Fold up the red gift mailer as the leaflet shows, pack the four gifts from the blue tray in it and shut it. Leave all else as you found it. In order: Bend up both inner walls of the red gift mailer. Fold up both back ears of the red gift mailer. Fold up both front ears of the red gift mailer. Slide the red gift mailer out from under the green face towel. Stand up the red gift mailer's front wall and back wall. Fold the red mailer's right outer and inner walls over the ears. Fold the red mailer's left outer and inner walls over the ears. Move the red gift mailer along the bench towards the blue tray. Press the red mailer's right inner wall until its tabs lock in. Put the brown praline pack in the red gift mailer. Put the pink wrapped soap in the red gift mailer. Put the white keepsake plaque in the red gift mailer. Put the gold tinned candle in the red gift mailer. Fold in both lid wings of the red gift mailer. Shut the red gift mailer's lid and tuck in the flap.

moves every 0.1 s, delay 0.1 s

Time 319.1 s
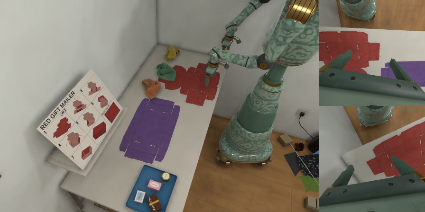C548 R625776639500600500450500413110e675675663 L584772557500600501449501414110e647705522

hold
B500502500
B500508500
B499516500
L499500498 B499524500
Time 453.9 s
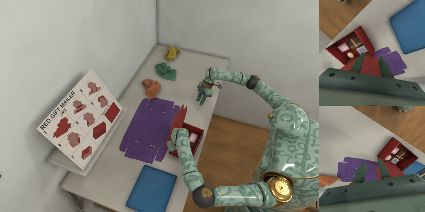C548 R563782512475594478538489408033e645753531 L524785427499596529407509465041e546738342

R491493496497485505500 L489490496506517500500
R490492496497484505500 L488489497507517500496
R490493496497484505500 L488490497507518500500
R490492495497484506500 L489490496507518501500
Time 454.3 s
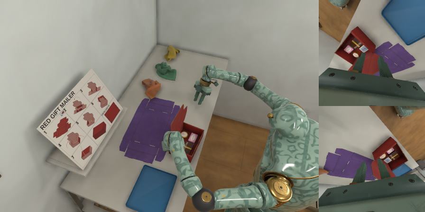C548 R559780510475592469558488419033e641754529 L519781426507593536401511490037e546741340

R490492495497484506500 L489490497507518501500
R490493495497484506500 L489490498508518500497
R487495495497484506500 L489492502508518501500
R485497495497485507500 L489495506509517502500
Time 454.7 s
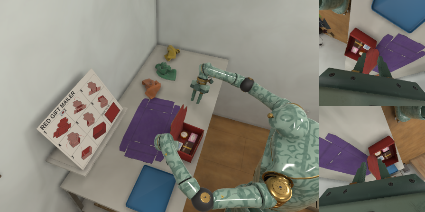C548 R554777508477588459576490436033e635754525 L515777424517589543402510517034e546743342

R481499495497486510500 L489498513510515503500
R480502495498487511500 L491502517510514503500
R486502497499491507500 L495502513507509503500
R494501499499496503500 L498501506
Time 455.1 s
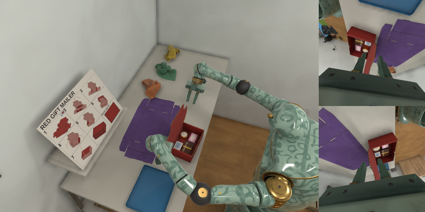C548 R547777506476583450589498454033e627754520 L510776429525583550409503541034e545746350

L500499501501500501500
R501499499
hold
hold
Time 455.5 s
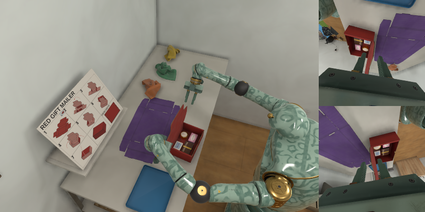C548 R545777506476582448590500457033e626754518 L509777431525582551410500543034e545747352

R496514492 L504513509
R492526484 L508525517e500511507
R492524486 L507524516e500510507
R496511493 L503512507e500504503
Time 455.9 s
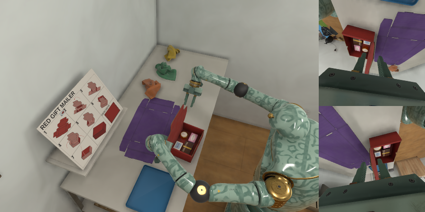C548 R544782502476582448590500457033e625758517 L511782434525582551410501543034e545749353

R500502497
L502500500
R500500500
R500500500500501500467 L501500500500500500466
